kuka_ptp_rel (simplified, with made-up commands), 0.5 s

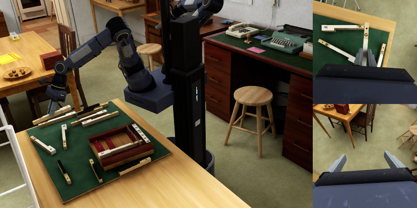R joints 13 -44 -14 137 13 37 119, 297 -308 247, 80 14 -59, 23 -97 9, 110. L joints -28 -29 -89 104 113 -39 50, 104 698 106, 6 50 -87, 99 -11 0, 11. Torso joints 461. Base. Camera -1220 1289 844, 63 -61 -48, -73 -68 -9

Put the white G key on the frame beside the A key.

L: PTP_REL {A1 3.20, A2 7.57, A3 -4.14, A4 1.50, A5 1.32, A6 -1.20, A7 19.02}
L: GRIP(0.4)
